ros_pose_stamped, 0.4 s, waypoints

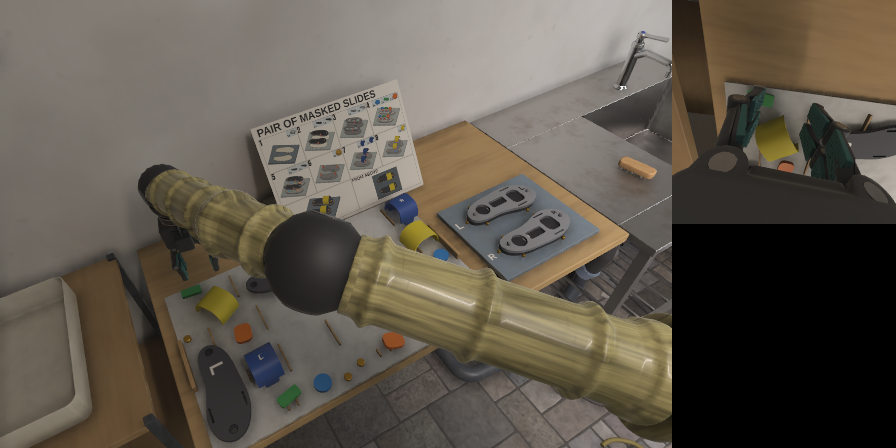R 992 -306 88, -1 0 -100, -72 -70 1, 58. Base. Camera 392 133 853, 33 -62 -71, -91 -41 -7
pose: {position: {x: 0.9920, y: -0.3056, z: 0.0877}, orientation: {x: 0.921, y: -0.390, z: -0.003, w: 0.003}}
gripper: {position: 0.0578}
base: {forward: 0.0000, left: 0.0000, turn_left: 0.000}

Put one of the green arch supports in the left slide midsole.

pose: {position: {x: 1.0234, y: -0.2827, z: 0.0637}, orientation: {x: 0.921, y: -0.390, z: 0.000, w: -0.002}}
base: {forward: -0.0004, left: 0.0000, turn_left: 0.000}
